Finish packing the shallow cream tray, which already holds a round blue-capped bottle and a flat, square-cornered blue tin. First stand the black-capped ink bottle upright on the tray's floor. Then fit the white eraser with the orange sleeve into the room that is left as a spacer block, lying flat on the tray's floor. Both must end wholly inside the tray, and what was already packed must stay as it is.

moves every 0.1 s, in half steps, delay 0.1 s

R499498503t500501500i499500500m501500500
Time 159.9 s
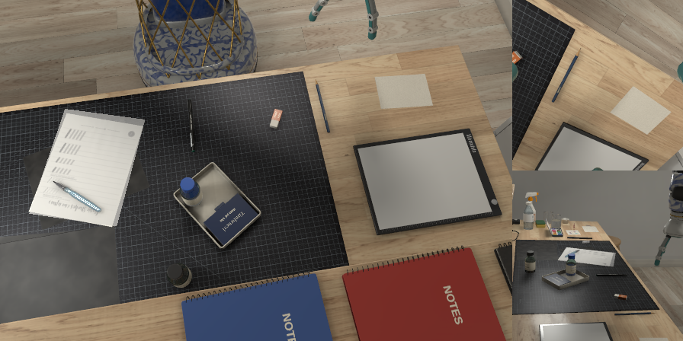C569 R552708425500600500599500516142t500418647i571541647m429541647e490634447

R496496487497502499500t500512500i490494500m510494500
R488498466493502499500
R478498435488506497500t500511499i491495499m509495499
R468500411482508495500t500507499i491495499m509495499
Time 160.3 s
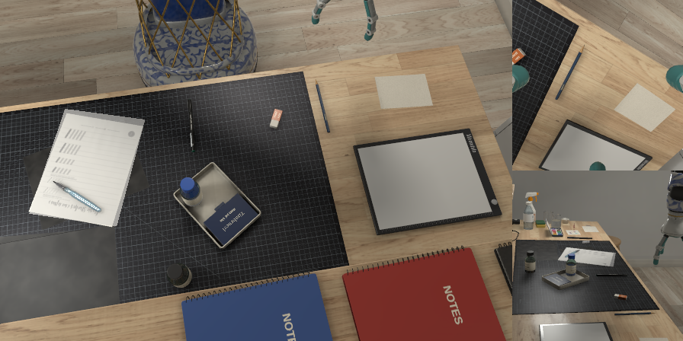C569 R551708420500600497599500515124t500430647i561535647m439535647e489633445

R459500393479510493500t500506500i490495500m510495500
R451502386479510493500t500505500i490494500m510494500
R448500383478510491500t500505500i489494500m511494500
R446498384478510491500t500507500i490494500m510494500
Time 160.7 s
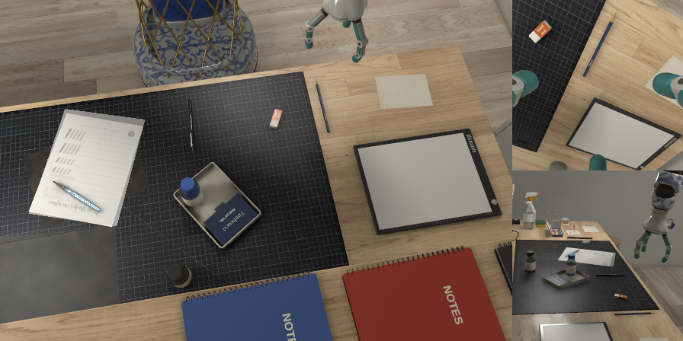C569 R543708400504599485600497509102t500437647i549529647m451529647e481632439

R442498386476508492500t500508500i490494500m510494500
R439498387476508492500t500509500i496497500m504497500
R434500387478510491500t500509500i496497500m504497500
R432500391478510491500t500509500i498499500m502499500
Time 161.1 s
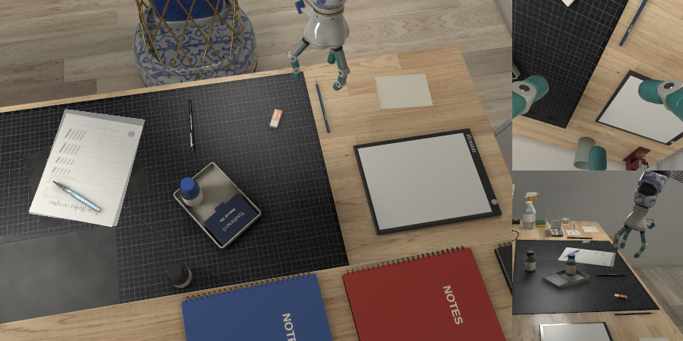C569 R533708379508595471600493504083t500447647i541524647m459524647e471630433

R428500393477510489500t500497500m502499500
R424498394477508489500t500502500i492496499m508496499
R424500397479508488500i499500500m501500500
R420500399480508490500t500509499i494496499m506496499e430508470
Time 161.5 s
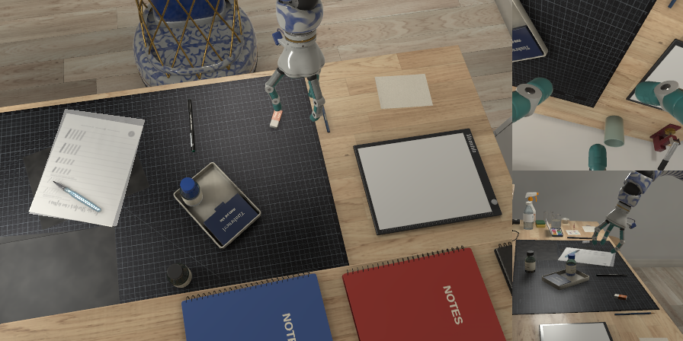C569 R522708362511591460599488500075t500449647i537522646m463522646e463630429

R419500401480508490500t500504500i503502500m497502500e430514470
R416500405479508488500e426518471
R412500405479508488500e422522471
R408500407479508488500e423522470
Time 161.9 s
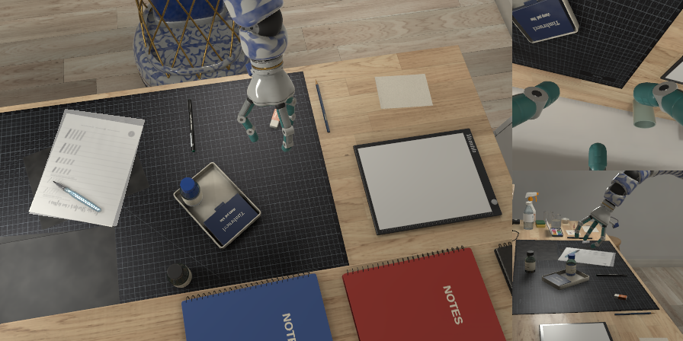C569 R505708341515584447598481497074t500454646i538523646m462523646e447633422

R408500411481508489500e425522469
R405500415481508489500e423522473
R402500416480506487500e423518473
R399502415479506488500e423520475
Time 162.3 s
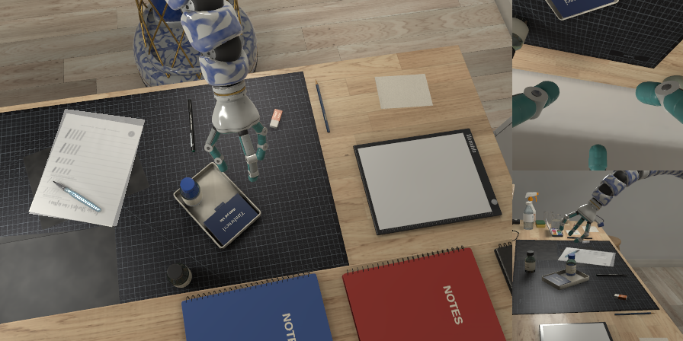C569 R489708325517576438596474495075t500454647i539523646m461523646e434636417

R398502418480506487500e428518470
R398502423480506487500e427520473
R396500428481506489500e427516478
R399498433481506489500e431516478
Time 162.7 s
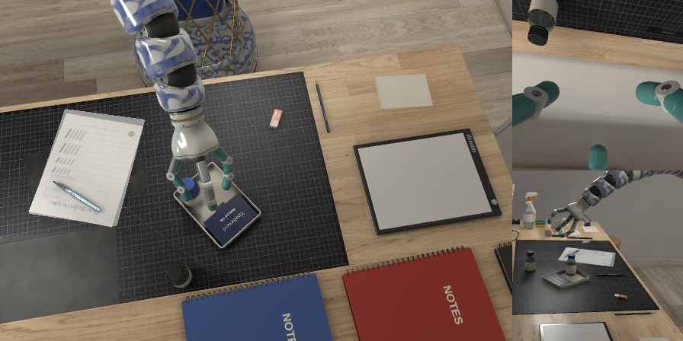C569 R471709310520567429594466494075t500454647i539523646m461523646e421639413

R408500442484504490500e428526479
R419502452487504491500e428536484
R437500462488502493500e436542487
R451498473490502494500e445544491
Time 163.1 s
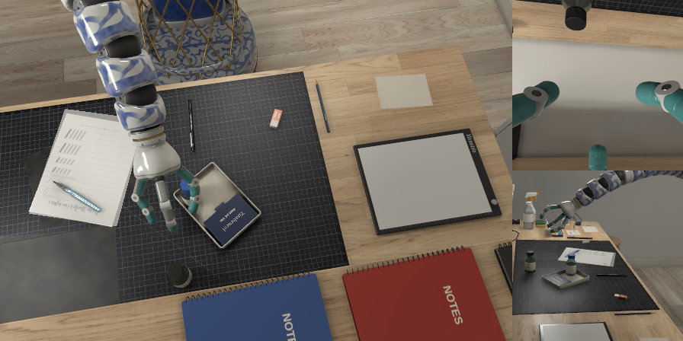C569 R456709300522560423592461495075t500454647i539523646m461523646e409644409

R467498483e455542495
R482496491
R494496496497500499500
R501500502
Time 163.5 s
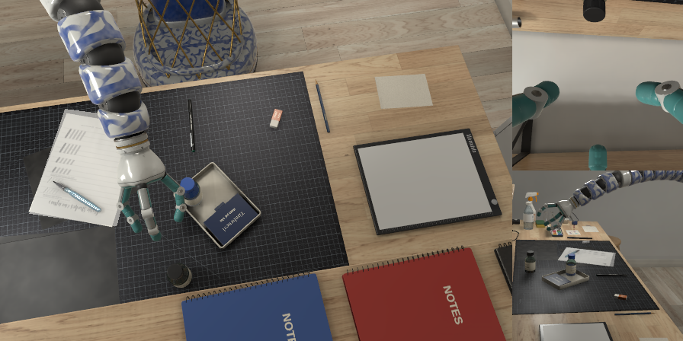C569 R451709298522558421591459496075t500454647i539523646m461523646e404649409

hold
hold
R502500504
R502512504e499518498
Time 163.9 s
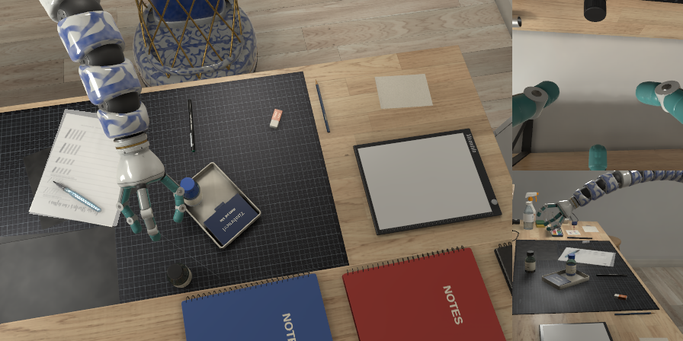C569 R451709298522557421591459496075t500454647i539523646m461523646e403650409

R502530504e501532497
R502548504e503548496
R501554502e503554496
R501556502e501558497
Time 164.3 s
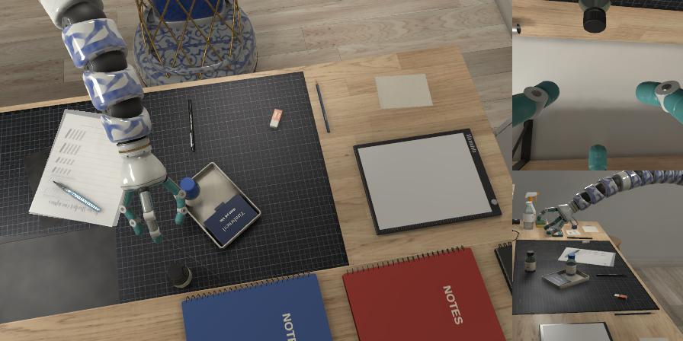C569 R451716298522557421591459496075t500454647i539523646m461523646e403657409

R501552502e501558497
R502552504e503556496
R502552504e501556497
R501546502e501550497
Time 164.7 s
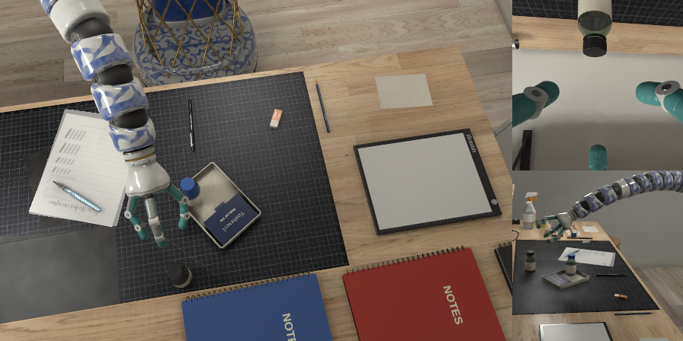C569 R451726298522557421591459496075t500454647i539523646m461523646e403666409

R501536502e499546498
R501520502e499532498
Re501516497
hold
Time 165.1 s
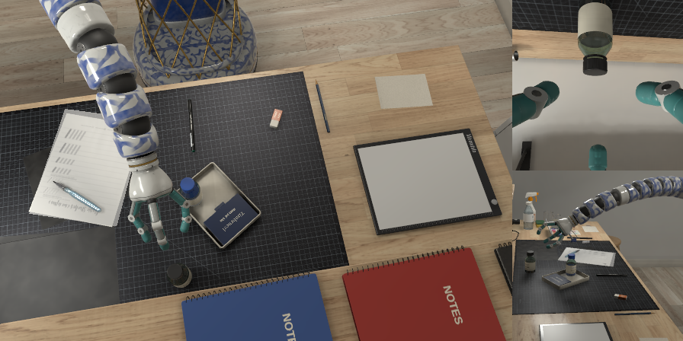C569 R451731298522557421591459496075t500454647i539523646m461523646e403672409

hold
hold
R506510484
R510520466
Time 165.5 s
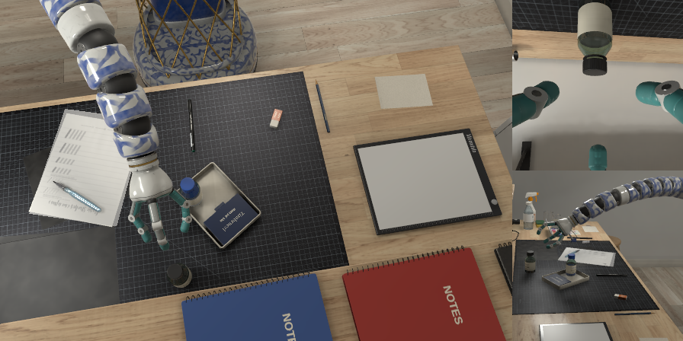C569 R451731297522557421591459496075t500454647i539523646m461523646e404672408

R516532450
R517534447
R515536448
R512540452
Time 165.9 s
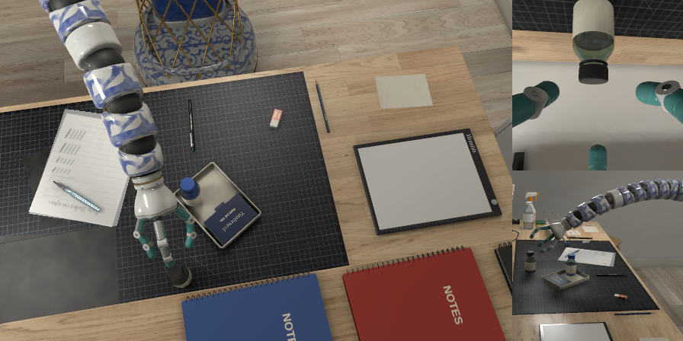C569 R454738288523557421591459496075t500454647i539523646m461523646e409677400

R512546456
R509550463498502501500
R506554475e525580488
R503558488
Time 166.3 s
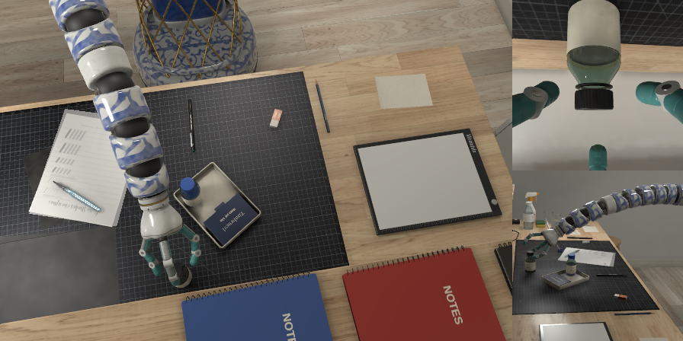C569 R456746281523558421591459496075t500454647i539523646m461523646e415685395

R500552496
R501530497
R503514501
hold
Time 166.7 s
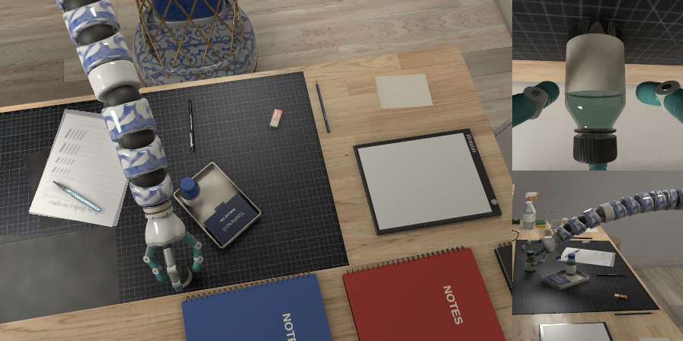C569 R456754280522557421591459496075t500454647i539523646m461523646e417693395

hold
hold
hold
hold
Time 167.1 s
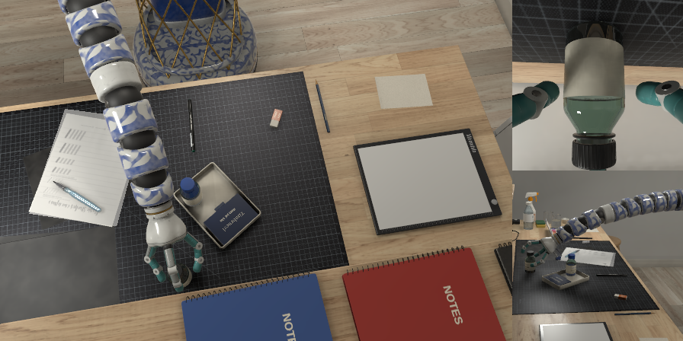C569 R456754280522557421591459496075t500454647i539523646m461523646e417694395

R500496504
hold
R500496504
hold
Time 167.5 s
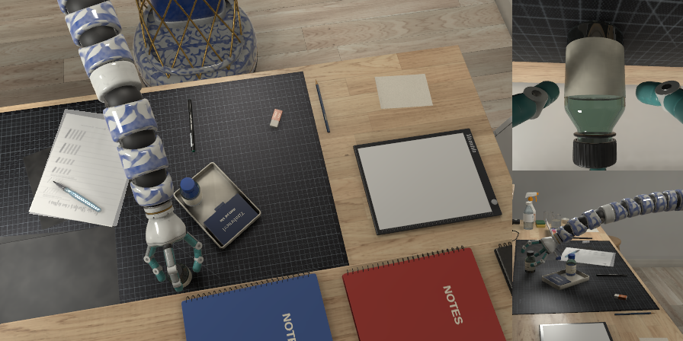C569 R456754280522557421591459495075t500454647i539523646m461523646e416694395

hold
Rt500509500i495497501
Ri496497501
Rt500509500i496497501
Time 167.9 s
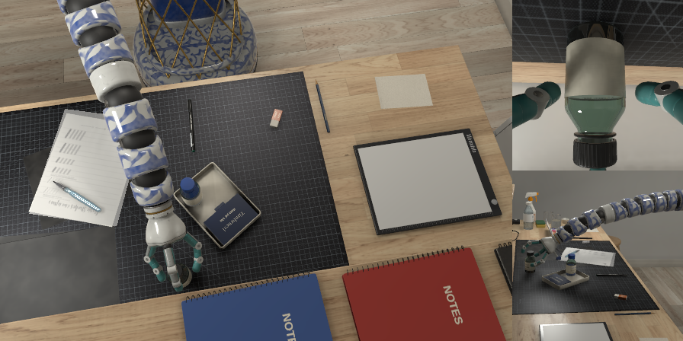C569 R456754280522557421591459495069t500460647i536521647m461523646e416694395

Rt500506500i495497501
Rt500509499i495497500
Rt500509500i494497500
Rt500509499i494496499
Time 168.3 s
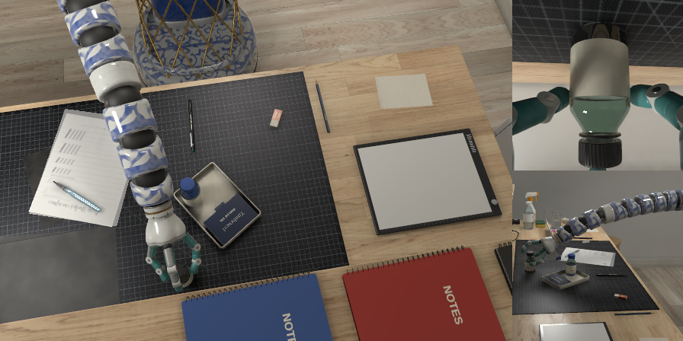C569 R456754280522557421591459495062t500467647i533520648m461523646e416694395

Rt500506499
Rt500503499
Rt500500498i494494499
Rt500498498
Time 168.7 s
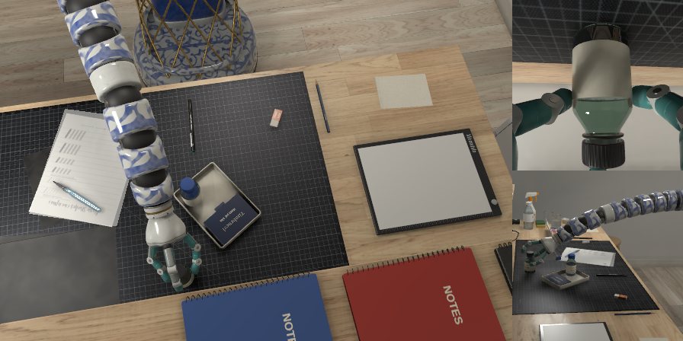C569 R456754280522557421591459495061t500468647i532520648m461523646e416694395

R500496504t500497497
hold
hold
R503472505
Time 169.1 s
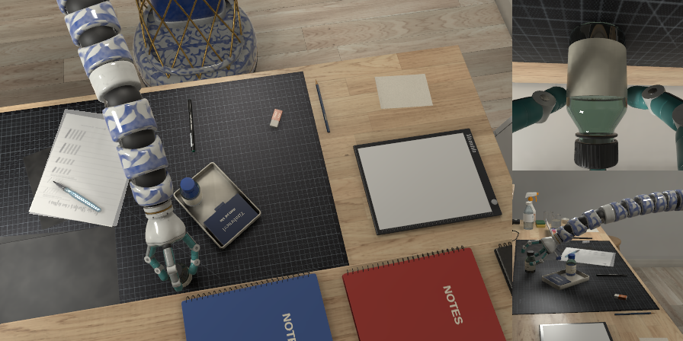C569 R455754280522557421591459495062t500463645i530517648m461523646e416694395

R505446506500502500500
R511420519500508500500e502444513
R521412534500518500500e518430523
R532424553501528502500i499499500e539454539
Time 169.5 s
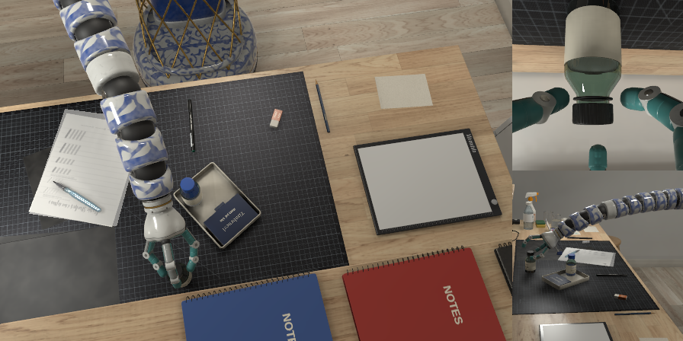C569 R457743283518557420591459491059t500464644i527515647m461523646e416687398

R533448555501530502500e550484543
R523474538500522500500e535500527
R510486515e518500509
Re510502502
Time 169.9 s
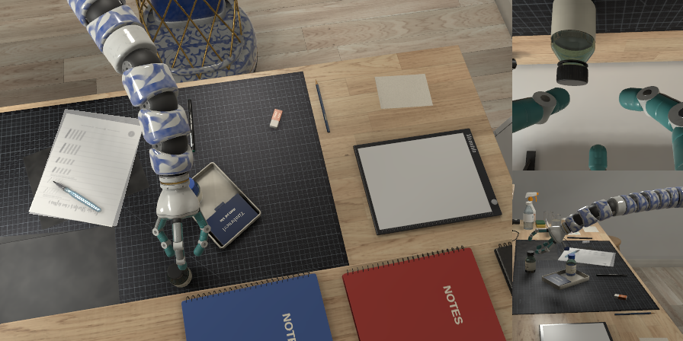C569 R461737289508557418589458479058t500465644i527514647m461523646e422685404

hold
hold
R502500504
R502500504
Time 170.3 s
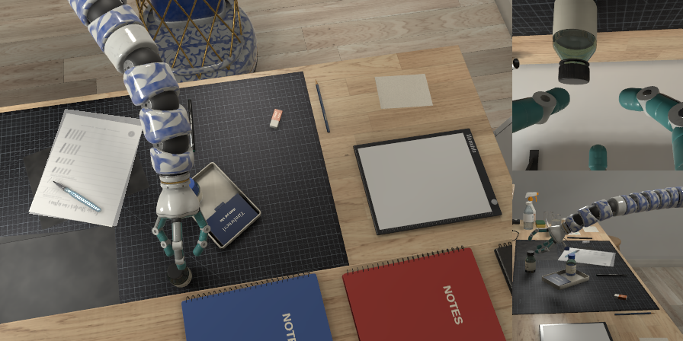C569 R461737289507557418589459479058t500465644i527514647m461523646e422685404

hold
R499498498500498500500t500490503i513508500
R491500486500490500500
R482502476501482502500
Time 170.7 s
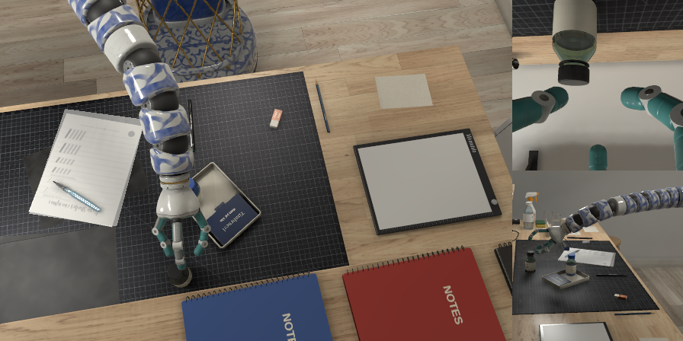C569 R461737289508557418589459479065t500460646i531517647m461523646e422685404

R475504466500478500500t500497500e467460460
R472512465500478500500
R478522468500480500500
R485528478500484500500
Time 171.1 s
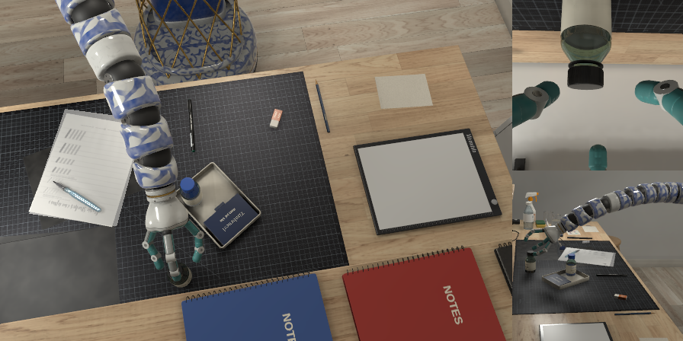C569 R457739283518557420591459491075t500455647i539522647m461523646e418679398

R492534488
R496544495e488574497
R502548499e492586502
R500548500e496578502
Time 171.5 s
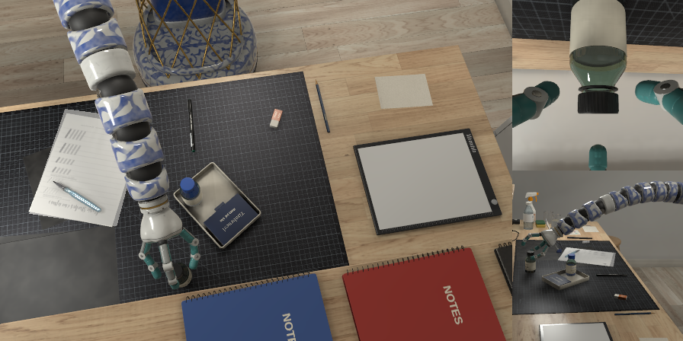C569 R455746280522558421591459495075t500455646i540522647m461523646e417679394

R504538500497500499500e505556502
R500534500
R500518500
hold
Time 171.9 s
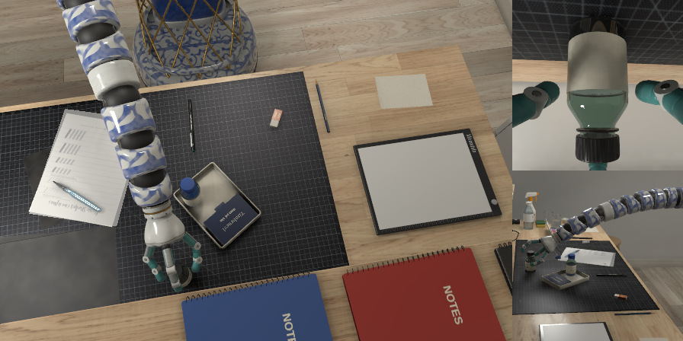C569 R455754280522557421591459496075t500455646i540522647m461523646e417690394

hold
R500498504
hold
hold
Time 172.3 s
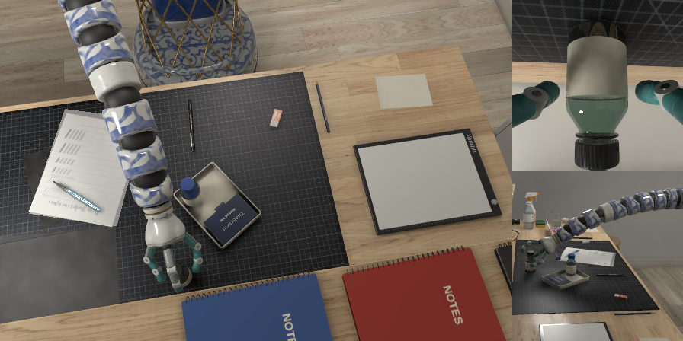C569 R455754280522557421591459496075t500455646i540522647m461523646e417691394

Rt500509501i493497500
Rt500508501i496498502
Rt500508501
Rt500509500i497498502
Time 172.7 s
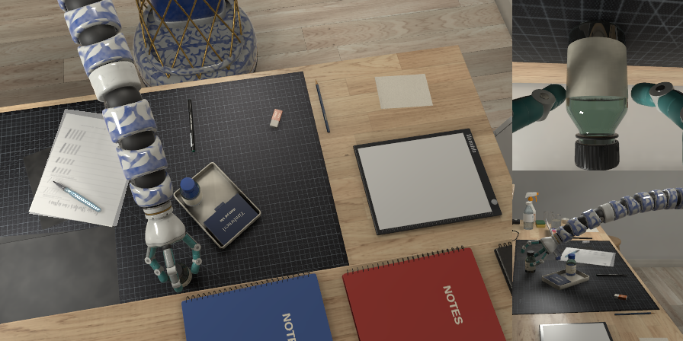C569 R455754280522557421591459496067t500462647i536521648m461523646e417691394

Rt500509499i496497501
Rt500510498i495497500
Rt500511498i494497500
Rt500511497i493496499
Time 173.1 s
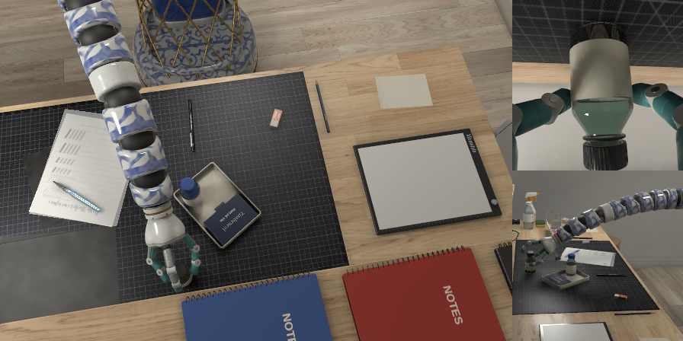C569 R455754280522557421591459496060t500470647i534520650m461523646e417691394

Rt500511497
Ri493494499
Rt500507498
Rt500504498
